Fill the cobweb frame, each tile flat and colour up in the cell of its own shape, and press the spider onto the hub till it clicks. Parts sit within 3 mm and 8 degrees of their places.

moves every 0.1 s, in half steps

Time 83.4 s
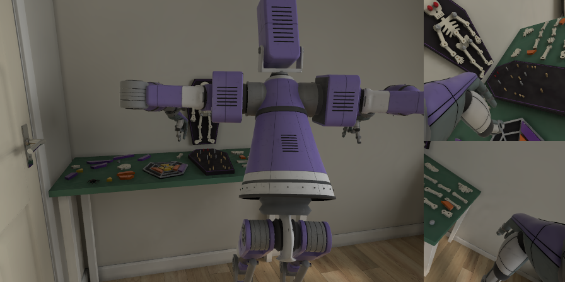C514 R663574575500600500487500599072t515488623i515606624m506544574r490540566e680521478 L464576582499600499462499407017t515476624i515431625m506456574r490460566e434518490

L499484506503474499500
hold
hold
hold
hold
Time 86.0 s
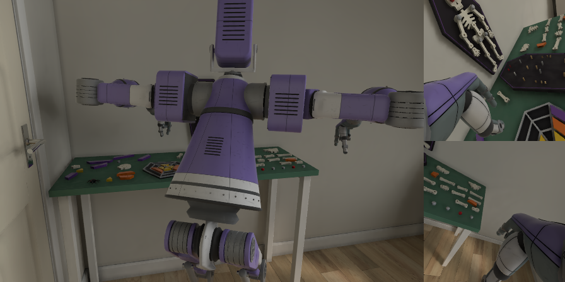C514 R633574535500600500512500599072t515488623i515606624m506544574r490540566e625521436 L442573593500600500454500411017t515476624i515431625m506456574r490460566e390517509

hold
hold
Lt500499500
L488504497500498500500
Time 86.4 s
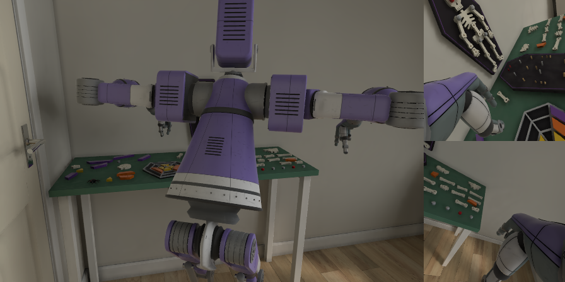C514 R633574535500600500512500599072t515488623i515606624m506544574r490540566e626521436 L442573593500600500454500411017t515476624i515431625m506456574r490460566e391517509

L473508492501496503500
L438518481502490505500
L406528471504484506500
L382536464503478508500e509492423
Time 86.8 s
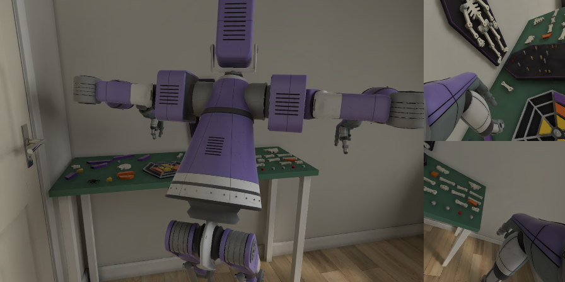C514 R633574535500600500512500599072t515488623i515606624m506544574r490540566e626521436 L430577589497600501460500408016t515475624i515431625m506456574r490460566e391515500

L370538461504476511500
L370538461504478511500
L365542459502476510500e513496451
L364540461502476510500e511506461
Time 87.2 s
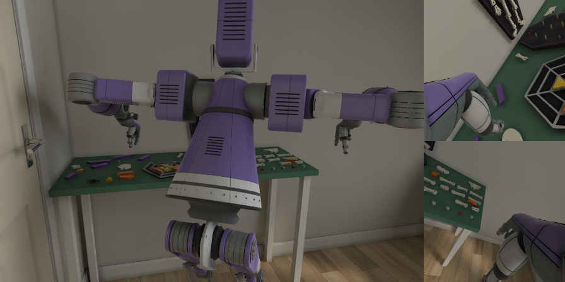C514 R633574535500600500512500599072t515488623i515606624m506544574r490540566e626521436 L402586581490599502477500403016t515475624i515431625m506456574r490460566e394514487

L368540462501476512500e508510473
L369540460501476512500e505512485
L368540462501476512500e501514492
L364540461501476512500e499524497
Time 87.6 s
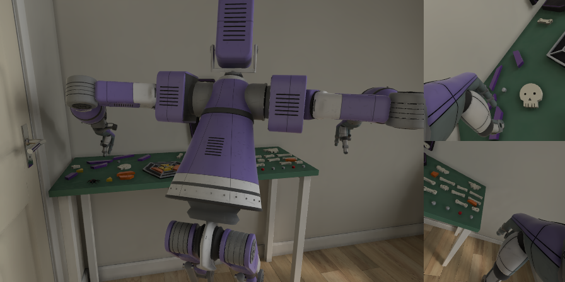C514 R633574535500600500512500599072t515488623i515606624m506544574r490540566e626521436 L373594572482598501495500400016t515475624i515431625m506456574r490460566e395517482

L371538464500478511500e496532505
L383532467500480511500
L406524475499484508500
L441516484499490506500
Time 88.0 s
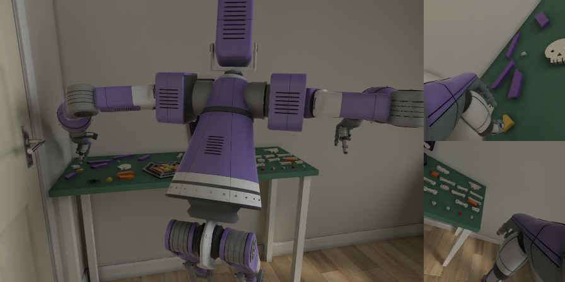C514 R633574535500600500512500599072t515488623i515606624m506544574r490540566e626520436 L348601564476597498509500400016t515475624i515431625m506456574r490460566e394523484

L475510493500494504500
L492504499
hold
hold
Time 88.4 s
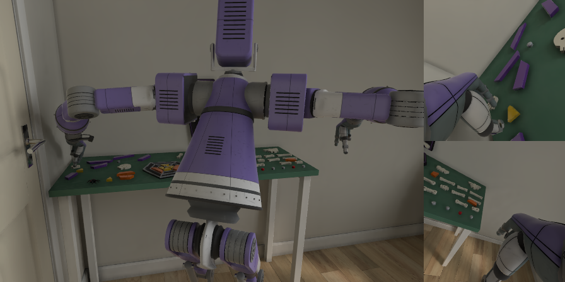C514 R633574535500600500512500599072t515488623i515606624m506544574r490540566e626520436 L344602563474597497512500401016t515475624i515431625m506456574r490460566e394524485

hold
L513508501
L522516501500498500500
L522524501
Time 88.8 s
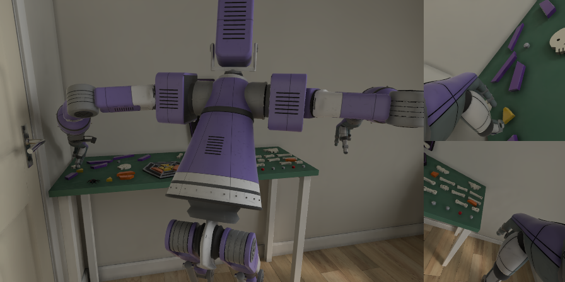C514 R633574535500600500512500599072t515488623i515606624m506544574r490540566e626520436 L347605564474597497512500401016t515475624i515431625m506456574r490460566e394523485

L514526502500498500500
L506526501
L502522501t500498500i499502500
L500514500t500496500i500504500
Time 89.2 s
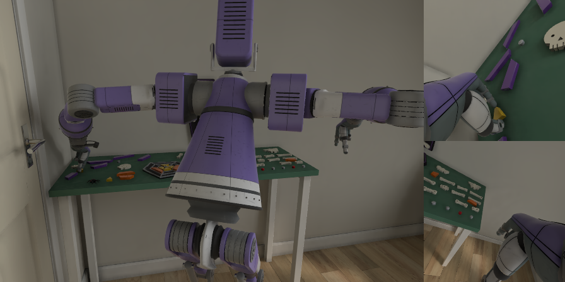C514 R633574535500600500512500599072t515488623i515606624m506544574r490540566e626520436 L348610564474597497513500401015t515474624i515432625m506456574r490460566e393524487

L500506500t500496500i500504500
Lt500496500i500505500
Lt500496500i500505500
Lt500498499i500504499
Lt501492498i502508497m500500498r500499498
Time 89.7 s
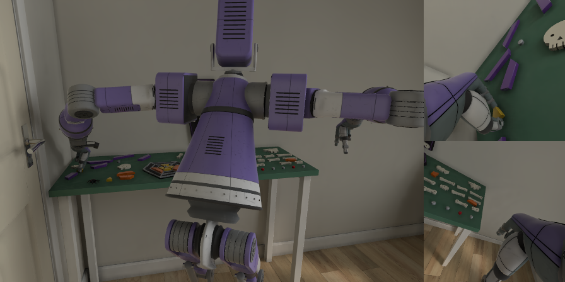C514 R633574535500600500512500599072t515488623i515606624m506544574r490540566e626520436 L348610564474597497513500401011t515471625i515435626m506456574r490460566e393524487

L500494500t501487496i502513496m500500497r500500497
L500482500t501486496i502513496m500500497r500500497
L500470500t501490498i501509498m500500497r500500497
L500464500t501495499i501505499m500500497r500500497
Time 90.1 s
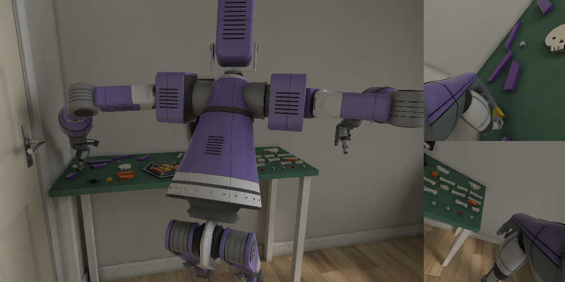C514 R633574535500600500512500599072t515488623i515606624m506544574r490540566e626520436 L348607564474597497513500401009t515470624i515436625m506456571r490460562e394522486

L500474500m500500497r500500497
Lm500500497r500500497
Lm500500497r500499498
hold
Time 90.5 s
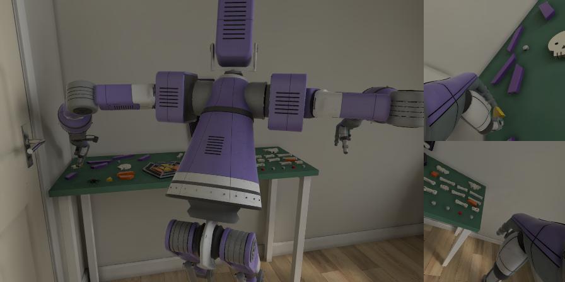C514 R633574535500600500512500599072t515488623i515606624m506544574r490540566e626520436 L348603564474597497513500401010t515471624i516435625m507456567r490459559e394521485

L502498501
L513490501500506500500
L528480502500518500500
L564480505500540500500e514518465
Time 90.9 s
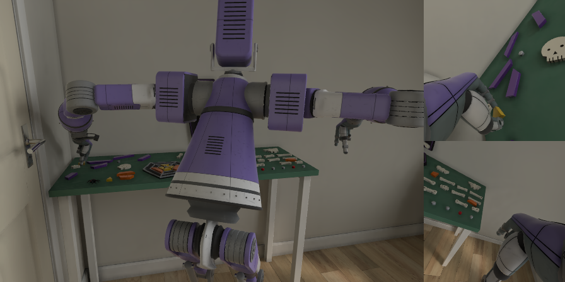C514 R633574535500600500512500599072t515488623i515606624m506544574r490540566e626520436 L353601564474597499503500400010t515471624i516435625m507456566r490459558e395520483

L601488509500560500500e517536457
L626494509500574500500t500493498i500506498m500500499r500499499
L640496511501584498500t501492498i501508498
L644502512499588497500t501491498i501509498m500499498r500499498
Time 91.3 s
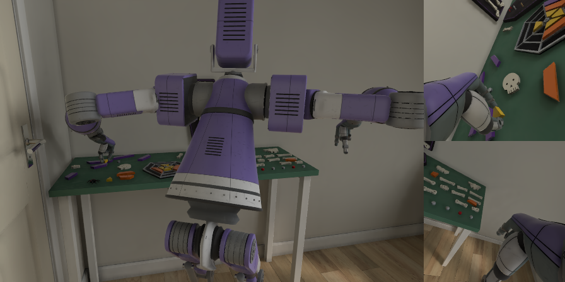C514 R633574535500600500512500599072t515488623i515606624m506544574r490540566e626521436 L380599567477596513451500413010t515470624i515435625m507456565r490458557e398528475

L644502512499590497500t501489497i502511497
L646500513499590497500t501488497i502512497
L643500514501588498500t501487496i502513496m500500499
L643504514501588498500e480514563
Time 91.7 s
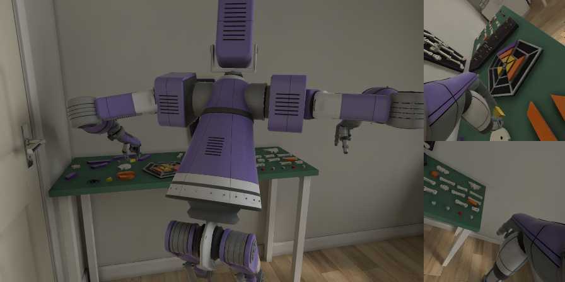C514 R633574535500600500512500599072t515488623i515606624m506544574r490540566e626521436 L410600570490596524408500461010t515470624i516436625m507455563r490457556e396532481

L639506512498586499500e477510580
L622510511498576499500e479504589
L601516509498562499500e485500587
L566514505499540497500
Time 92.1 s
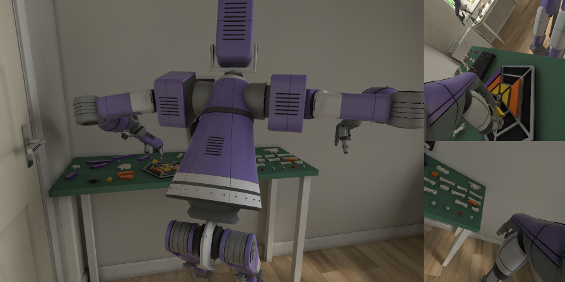C514 R633574535500600500512500599072t515488623i515606624m506544574r490540566e626521436 L435602573503597526401500511010t515470624i516436625m507455563r490457556e392533498

L531512503499520497500
L510508502t501489497i501511497r500499499
L502502501t500494498i500507498
Lt500495499i500505499m500500501r500500501
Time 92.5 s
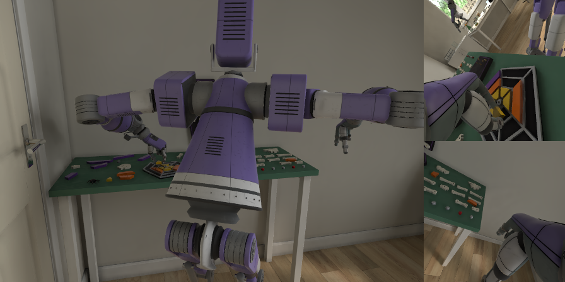C514 R633574535500600500512500599072t515488623i515606624m506544574r490540566e626521436 L437603573505597525401501516010t515471624i515436625m507455563r490457555e391533503

hold
L500502500m500500502r500501502
L500510500501498503500
L498518499501496503500
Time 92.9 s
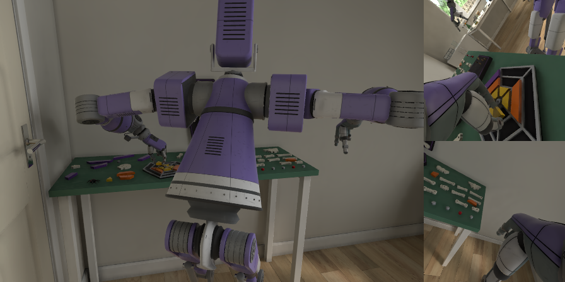C514 R633574535500600500512500599072t515488623i515606624m506544574r490540566e626521436 L437605573504597526401500515010t515471624i515435626m507455565r490458558e391532503

L498520499
L499518502t501496499i501505499
L499510502t500499500i500502500
L497502501499500497500t500501500i500499500
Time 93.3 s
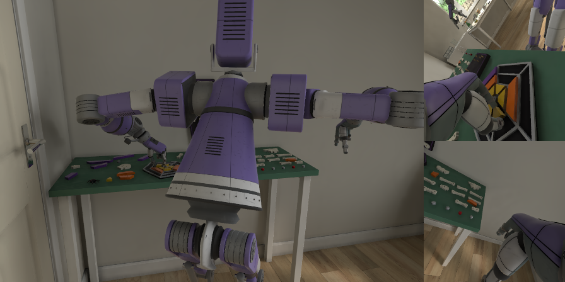C514 R633574535500600500512500599072t515488623i515606624m506544574r490540566e626521436 L437608573504597526401500514011t515471624i515435626m507455565r490458558e391533504

L496494500496500485500t500501500i500498500
L497488503495500472500t500502500i500498500
L505488502495500472500t500502500i500498500
L515494500496500479500m500501501r500500501
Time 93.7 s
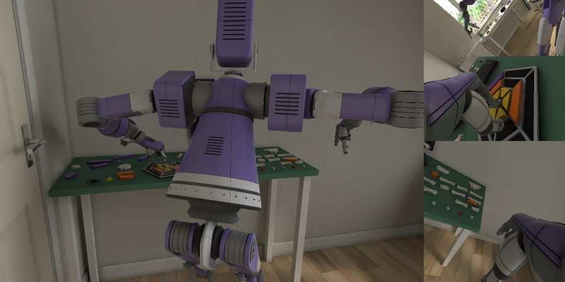C514 R633574535500600500512500599072t515488623i515606624m506544574r490540566e626521436 L438605574520595523402518513015t515473624i515432626m507455565r490458558e392535504

L516498498499500488500m500499503r500501504
L513498499m500501506r500501505
L508492501r500501505e502508496
L505486504m500500502r500501504e501504498
